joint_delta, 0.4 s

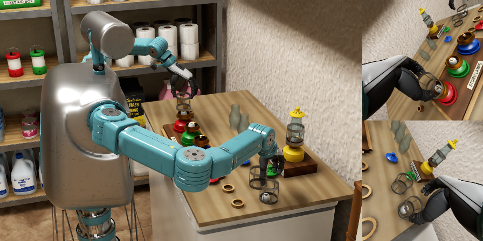R joints 88 59 -84 94 85 -51 -1, 566 -274 110, 0 0 -100, 81 58 0, 69, tips 15 4 124, 21 89 125, 4 89 126. L joints 94 80 -76 133 78 -66 31, 424 275 195, 0 0 -100, -91 41 0, 54, tips 15 -12 125, 22 -80 126, 4 -81 126. Torso joints 296. Base. Camera -33 -1480 957, 22 87 -44, 97 -26 -2

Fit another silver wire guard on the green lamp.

R475495495492487526497490t500509500i500493500m500497500 L459526481498485575491485t501482498i499512499m500507499 B500500500
